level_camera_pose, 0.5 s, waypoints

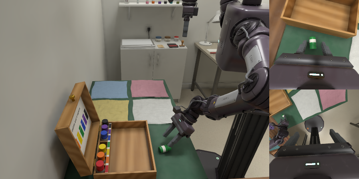R 254 214 955, 0 100 0, 25 0 97, 110. L 155 615 618, -58 80 -13, -21 1 98, 53. Base. Camera 681, 0 50 87, 100 -1 0
R564553489500600500525500597110 L539654405442580487479501598053 B500500500

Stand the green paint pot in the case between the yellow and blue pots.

R563553489 L540662404439577480468500595053
